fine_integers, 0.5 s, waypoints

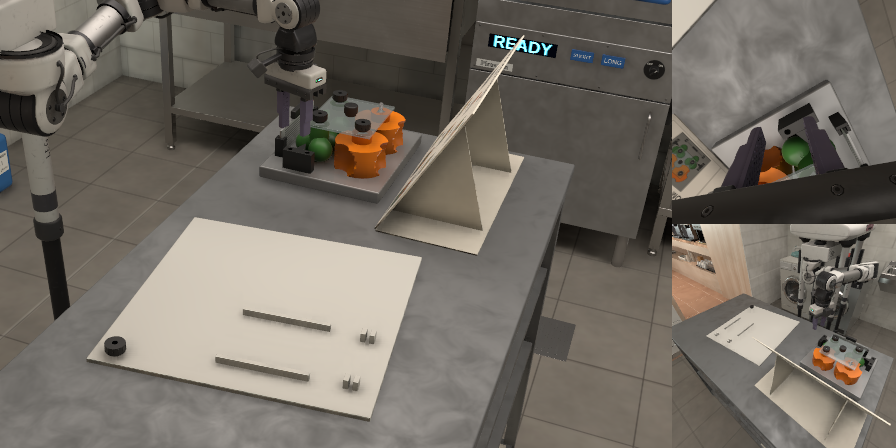R 611 281 1018, 1 1 -100, -95 31 0, 41. Base. Camera 1216 -1181 1760, -28 81 -52, 93 36 5
61086,28075,101818,-18363,25341,45,4139,0,0,0

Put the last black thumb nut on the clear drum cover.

59950,7641,100061,-23185,21173,54,4139,6,0,-1
